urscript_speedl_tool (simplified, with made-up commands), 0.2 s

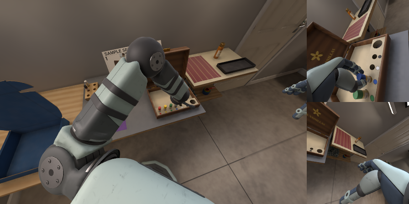R 417 267 183, 0 100 -1, 41 1 91, 81, tips 13 -10 103, 18 89 104, 3 90 105, -11 90 102. L 149 574 392, -1 100 -1, -26 -1 -97, 14, tips 12 -25 104, 20 -50 106, 5 -52 105, -9 -36 47. Base. Head 24 55. Camera 649, 0 82 57, 100 0 0

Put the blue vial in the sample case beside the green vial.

right: speedl(in_tool([0.000, 0.000, 0.000, 0.00, 0.00, 0.00]), a=5)
right: rq_move(0)
right: set_thumb([0.000, 0.000, 0.000])
right: set_index([0.000, 0.000, 0.000])
right: set_middle([0.000, 0.000, 0.000])
right: set_ring([0.000, 0.000, 0.000])
left: speedl(in_tool([0.002, 0.001, 0.007, 0.00, 0.00, 0.00]), a=5)
left: rq_move(201)
left: set_thumb([0.000, 0.015, 0.001])
left: set_index([0.001, -0.018, 0.001])
left: set_middle([0.000, -0.017, 0.000])
left: set_ring([0.000, 0.000, 0.000])
set_base([0.000, 0.000, 0.00])
set_head([0.00, 0.00])
